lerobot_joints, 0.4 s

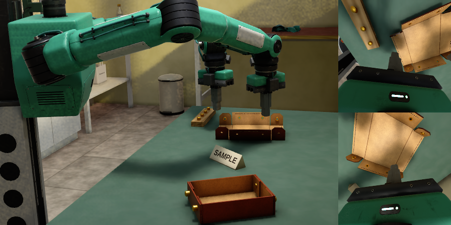R joints 108 20 -121 74 -65 70 112, 703 -119 79, 1 3 -100, 91 41 2, 0. L joints 99 16 -101 95 -83 79 127, 561 -22 79, 2 -3 -100, 75 -67 4, 0. Torso joints 570. Base. Camera 419 -1655 503, -1 97 -26, 100 0 -4
{"right_j1.pos": 107.9, "right_j2.pos": 19.5, "right_j3.pos": -121.1, "right_j4.pos": 74.1, "right_j5.pos": -64.9, "right_j6.pos": 70.1, "right_j7.pos": 111.6, "right_grip.pos": 0, "left_j1.pos": 98.8, "left_j2.pos": 15.7, "left_j3.pos": -100.8, "left_j4.pos": 95.3, "left_j5.pos": -83.4, "left_j6.pos": 78.7, "left_j7.pos": 126.6, "left_grip.pos": 0, "t1.pos": 569.9, "forward.pos": 0.0, "left.pos": 0.0, "turn_left.pos": 0.0}

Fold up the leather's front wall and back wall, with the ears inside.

{"right_j1.pos": 100.4, "right_j2.pos": 6.5, "right_j3.pos": -122.6, "right_j4.pos": 46.0, "right_j5.pos": -59.5, "right_j6.pos": 75.9, "right_j7.pos": 130.9, "right_grip.pos": 0, "left_j1.pos": 98.1, "left_j2.pos": 10.6, "left_j3.pos": -103.1, "left_j4.pos": 94.0, "left_j5.pos": -83.6, "left_j6.pos": 78.1, "left_j7.pos": 161.7, "left_grip.pos": 0, "t1.pos": 569.7, "forward.pos": 0.0, "left.pos": 0.1, "turn_left.pos": 0.0}
